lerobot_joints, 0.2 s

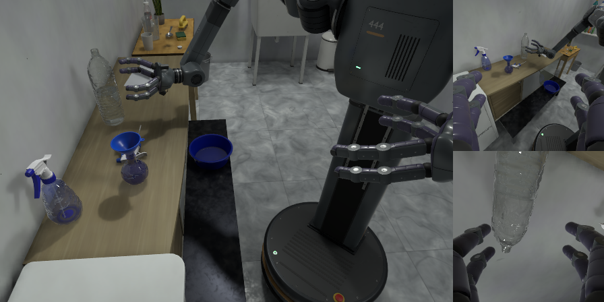R joints 56 112 -119 91 -80 -67 81, 405 -786 1062, 89 -43 13, 45 85 -27, 124, tips 23 -72 176, 22 71 176, -22 71 176, -22 -72 176. L joints 14 39 0 118 -67 87 -137, 458 87 1279, -5 -95 -32, -100 3 8, 151, tips 22 88 176, 22 -88 176, -22 -88 176, -22 88 176. Torso joints 737. Camera 947 183 1616, -57 -50 -66, -66 75 0
{"right_j1.pos": 56.3, "right_j2.pos": 111.6, "right_j3.pos": -119.1, "right_j4.pos": 90.7, "right_j5.pos": -80.3, "right_j6.pos": -67.4, "right_j7.pos": 80.9, "right_grip.pos": 82, "right_thumb_x.pos": 22.5, "right_thumb_y.pos": -71.8, "right_thumb_z.pos": 175.8, "right_index_x.pos": 22.1, "right_index_y.pos": 71.4, "right_index_z.pos": 176.2, "right_middle_x.pos": -22.1, "right_middle_y.pos": 71.5, "right_middle_z.pos": 176.0, "right_ring_x.pos": -22.1, "right_ring_y.pos": -71.8, "right_ring_z.pos": 176.0, "left_j1.pos": 14.4, "left_j2.pos": 39.2, "left_j3.pos": 0.3, "left_j4.pos": 117.7, "left_j5.pos": -67.3, "left_j6.pos": 87.1, "left_j7.pos": -136.7, "left_grip.pos": 100, "left_thumb_x.pos": 22.1, "left_thumb_y.pos": 87.6, "left_thumb_z.pos": 175.9, "left_index_x.pos": 22.1, "left_index_y.pos": -87.7, "left_index_z.pos": 175.8, "left_middle_x.pos": -22.1, "left_middle_y.pos": -87.7, "left_middle_z.pos": 175.8, "left_ring_x.pos": -22.1, "left_ring_y.pos": 87.7, "left_ring_z.pos": 175.8, "t1.pos": 736.9}

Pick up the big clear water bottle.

{"right_j1.pos": 56.1, "right_j2.pos": 113.1, "right_j3.pos": -117.9, "right_j4.pos": 92.4, "right_j5.pos": -76.3, "right_j6.pos": -62.2, "right_j7.pos": 86.0, "right_grip.pos": 82, "right_thumb_x.pos": 22.5, "right_thumb_y.pos": -71.9, "right_thumb_z.pos": 175.7, "right_index_x.pos": 22.1, "right_index_y.pos": 71.6, "right_index_z.pos": 176.2, "right_middle_x.pos": -22.1, "right_middle_y.pos": 71.3, "right_middle_z.pos": 175.8, "right_ring_x.pos": -22.1, "right_ring_y.pos": -71.2, "right_ring_z.pos": 175.7, "left_j1.pos": 14.4, "left_j2.pos": 39.2, "left_j3.pos": 0.3, "left_j4.pos": 117.7, "left_j5.pos": -67.3, "left_j6.pos": 87.1, "left_j7.pos": -136.7, "left_grip.pos": 100, "left_thumb_x.pos": 22.1, "left_thumb_y.pos": 87.6, "left_thumb_z.pos": 175.9, "left_index_x.pos": 22.1, "left_index_y.pos": -87.7, "left_index_z.pos": 175.8, "left_middle_x.pos": -22.1, "left_middle_y.pos": -87.7, "left_middle_z.pos": 175.8, "left_ring_x.pos": -22.1, "left_ring_y.pos": 87.7, "left_ring_z.pos": 175.8, "t1.pos": 737.0}
